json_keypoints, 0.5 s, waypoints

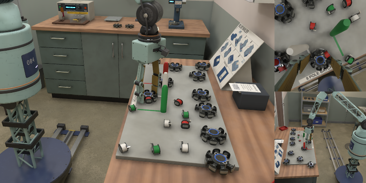R 744 -150 891, 1 0 -100, -57 -82 -1, 86. Base. Camera 807 -1071 1384, -10 88 -46, 99 12 1
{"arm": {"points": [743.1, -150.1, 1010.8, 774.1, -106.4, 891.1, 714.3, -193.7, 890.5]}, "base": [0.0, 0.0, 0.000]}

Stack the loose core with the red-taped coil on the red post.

{"arm": {"points": [741.2, -138.8, 1064.2, 771.8, -102.0, 944.0, 710.0, -175.8, 944.3]}, "base": [0.0, 0.1, 0.001]}
